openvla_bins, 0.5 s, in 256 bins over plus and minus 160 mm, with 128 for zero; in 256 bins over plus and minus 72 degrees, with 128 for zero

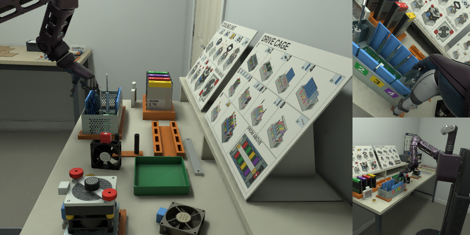R -312 -82 1030, -3 93 36, 99 -2 15, 57, tips 12 -8 104, 15 87 105, 5 38 67, -8 34 56, -18 33 50. Base. Camera 458, 6 -93 -37

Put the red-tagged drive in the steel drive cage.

130 115 124 128 127 128 192 128 128 128 128 128 128 128 127 127 128 128 128 128 128 128 128 128 128
